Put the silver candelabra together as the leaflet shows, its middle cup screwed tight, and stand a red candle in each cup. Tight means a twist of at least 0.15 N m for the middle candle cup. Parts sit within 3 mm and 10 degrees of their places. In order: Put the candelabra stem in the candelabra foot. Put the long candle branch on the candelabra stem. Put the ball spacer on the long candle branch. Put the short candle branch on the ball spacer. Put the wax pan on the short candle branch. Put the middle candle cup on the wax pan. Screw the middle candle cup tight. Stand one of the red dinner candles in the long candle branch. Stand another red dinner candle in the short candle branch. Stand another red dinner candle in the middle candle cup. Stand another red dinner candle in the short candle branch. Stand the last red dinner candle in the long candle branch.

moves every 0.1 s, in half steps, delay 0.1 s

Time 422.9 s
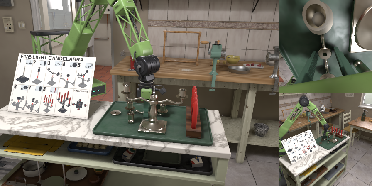C520 R506628521500600500496500400046e456473570

hold
hold
hold
R500496500
R500474500
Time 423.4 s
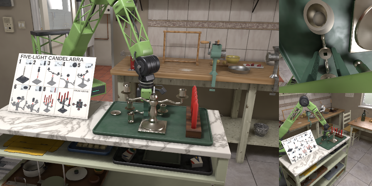C520 R506628521500600500496500400037e456473570

R500444500
R500418500
R500404500
R502398497
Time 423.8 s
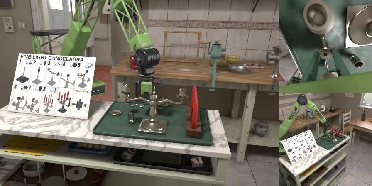C520 R506618521500600500496500400037e452468575

R503402492
R502420485500496500500
R504438483500492500500
R504460483500482500500
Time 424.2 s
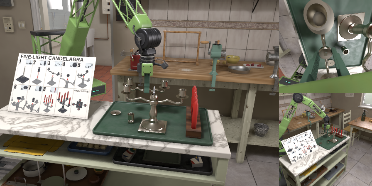C520 R507597519500600500498500400037e443460582

R502474485500472500500
R503480488500468500500
R502482489500468500500
R502484489500468500500
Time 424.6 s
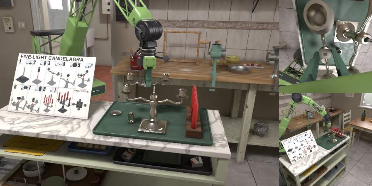C520 R507590516500600500517500401037e441459583

R502486489500468500500
R502486489500468500500
R502486489500468500500
R502488489500468500500
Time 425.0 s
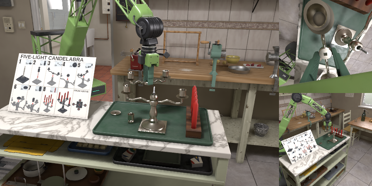C520 R508587514500600500541500409037e441459582

R505490489500468500500
R503488488500468500500
R502488489500466500500
R502490489498466499500
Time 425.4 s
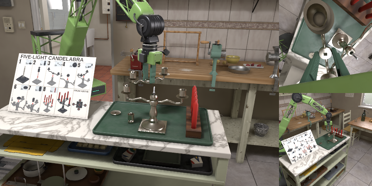C520 R508584511500600500562501422037e441459581

R503490488498468499500
R501490487500468500500
R501490487500468500500
R503490488500468500500
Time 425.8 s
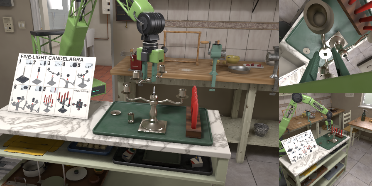C520 R509582508500600500581500441037e441459581

R503490488500468500500
R502490485500466500500
R504490483500466500500
R504492483500468500500
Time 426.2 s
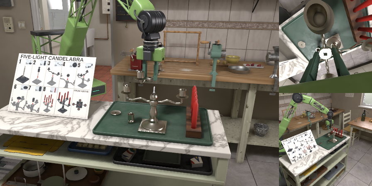C520 R510580505500600500593500464037e441460579

R504492483500468500500
R503490481500468500500
R503490481500472500500
R504494486500484500500
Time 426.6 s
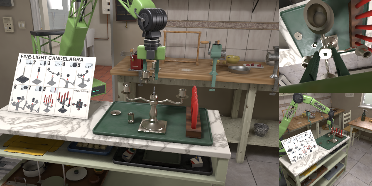C520 R510578501500600500600500491037e441462577

hold
hold
R498498499500500500500
hold
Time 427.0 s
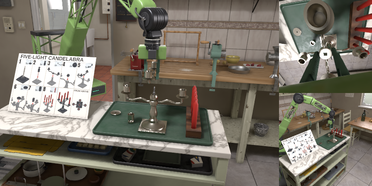C520 R511578499500600500600500495037e442462576

hold
hold
R506502475
R511504453
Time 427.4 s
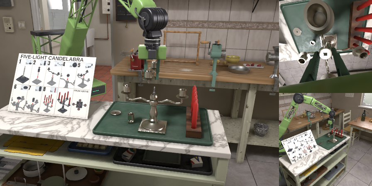C520 R511577499500600500600500496037e441462576

R512506448499500502500
R509504460
R505508474
R501516487
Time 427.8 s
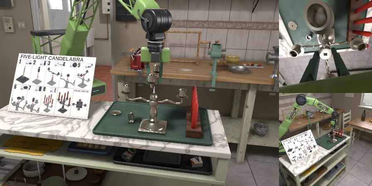C520 R513579489499600500600501496037e445467569

R502526497
R500536500
R500536500
R500526500
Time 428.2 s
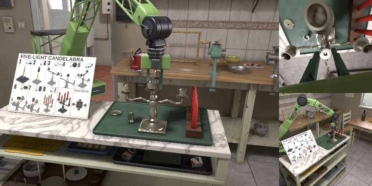C520 R513586488499600499600501496037e446470567

R500514500
R498508499
R500508500
R501510498
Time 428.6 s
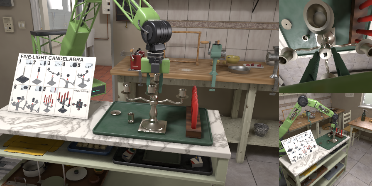C520 R513589488499600499600501496037e447471565

hold
R498500499
hold
hold
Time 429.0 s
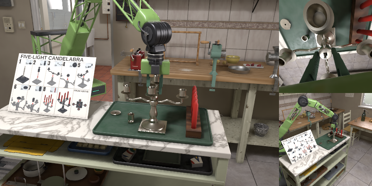C520 R513590488500600499600500496037e448471565

R498502499500500500526
hold
R500500500
hold
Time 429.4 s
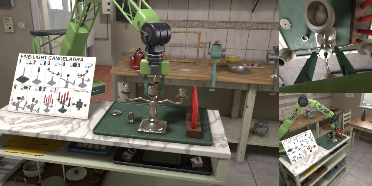C520 R513590488500600500600500496063e448471565

hold
hold
R500486500
R500460500
R491434506500494500500
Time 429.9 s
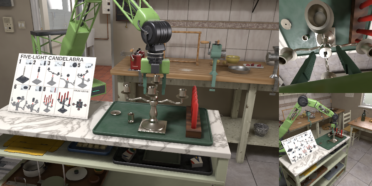C520 R513586488500600499600500496063e447470566

R479420518500482500500
R464428530500474500500
R451456540500470500500
R444486543502468501500
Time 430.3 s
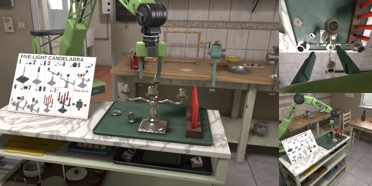C520 R507572493500600499599500511063e441463573

R444504543502468501500
R449514539500468500500
R453518536500466500500
R454520535502466501500
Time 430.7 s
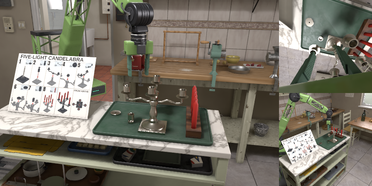C520 R495574502500600499594500535063e432456580

R456524536502468501500
R456522536500468500500
R457520534500466500500
R458526532502466501500
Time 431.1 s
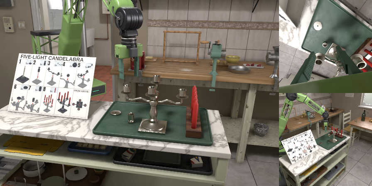C520 R485579510500600499581500558063e426452585

R458532532502468501500
R459538531500468500500
R462546530500468500500
R466556528500468500500
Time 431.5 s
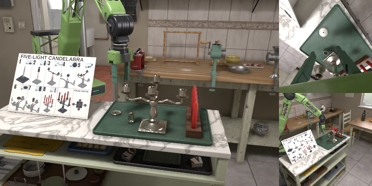C520 R475588518500600500561500579063e422450588

R470568524500466500500
R478580517500470500500
R486592510502476501500
R493586507501486503500
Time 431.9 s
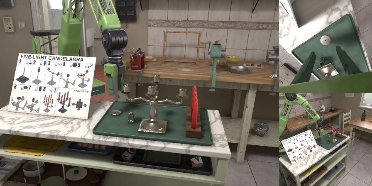C520 R470603522500600500543500590063e424452584

R498568503499494502500
R499542502
R498522499
hold
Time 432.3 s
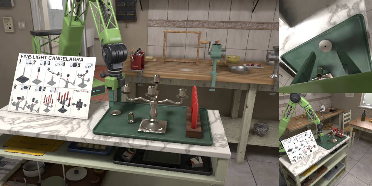C520 R470616522499600500539500592063e430458576

hold
hold
R500528500
R500554500
R501558498
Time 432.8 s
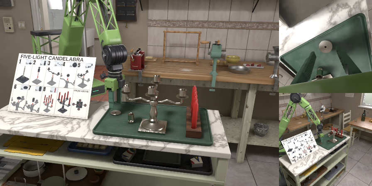C520 R469619522500600500539500592063e432459574

R499540502
R499522502
hold
R500500500
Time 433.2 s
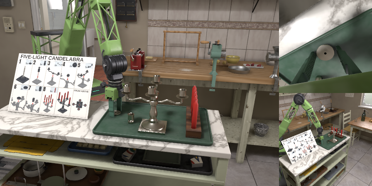C520 R469628522499600500539500592063e436464568

hold
R500500500501500498479
hold
hold
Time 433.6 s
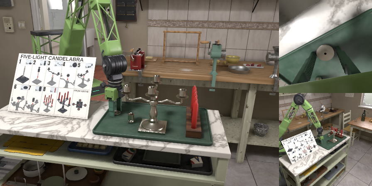C520 R469628522500600500539500592056e436464568

hold
hold
hold
R500496500
R500474500
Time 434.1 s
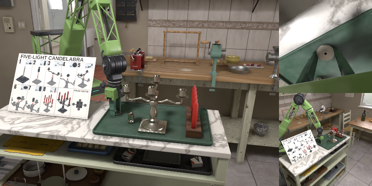C520 R469628522500600500539500592048e436464568

R500446500
R501422498500494500500
R505410496500486500500
R512410493500476500500
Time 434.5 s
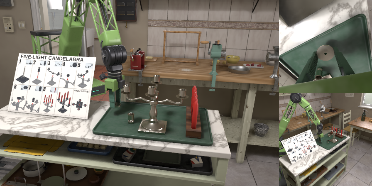C520 R470612522500600500534500594048e429456577

R519420489500470500500
R525434483500468500500
R529442481500468500500
R532450480500468500500
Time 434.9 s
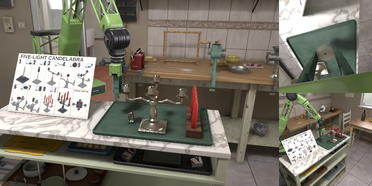C520 R475596518500600500511500599048e425452584

R536456478500468500500
R538460477500468500500
R539466475500466500500
R541470474500466500500
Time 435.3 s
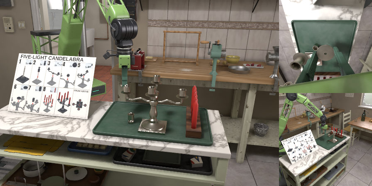C520 R482588514500600500488500599048e426452585

R542472472500468500500
R544472471498468499500
R547472471498468499500
R550472470500468500500
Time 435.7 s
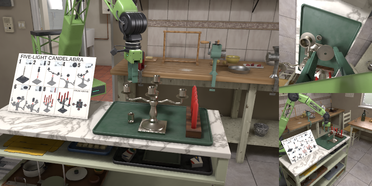C520 R492581508500600500463500593048e430454583

R552472467500468500500
R561472461500468500500
R565476458500470500500
R552500467500478500500
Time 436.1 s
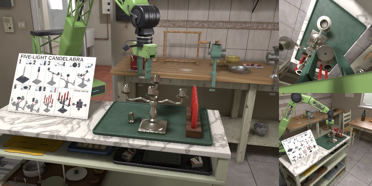C520 R505575500500600500441500581048e436459578

R535516479499488497500
R518514487
hold
R500500500
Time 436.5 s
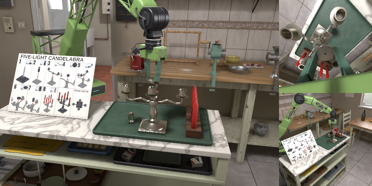C520 R511577495500600500435500576048e442464574

hold
hold
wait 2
R504504483499500502500
R507506471
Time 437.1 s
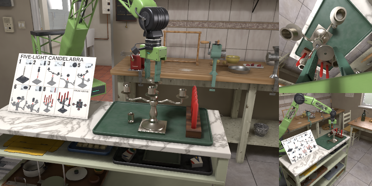C520 R511577495500600500435500576048e442464574

R508508469
R505504474
R504508483
R503514492
